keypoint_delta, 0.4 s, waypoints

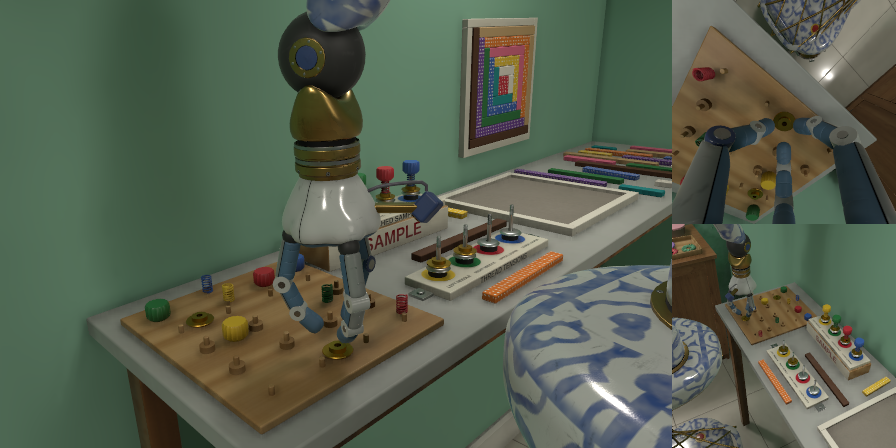R -10 266 498, 1 100 0, -59 1 -81, 26, tips 0 -21 146, 18 10 147, -18 10 146. Base. Camera 314, -1 32 95, 100 4 0

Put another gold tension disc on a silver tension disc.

R501520500502500504497500497t500500500i500500500m500500500 B500500500
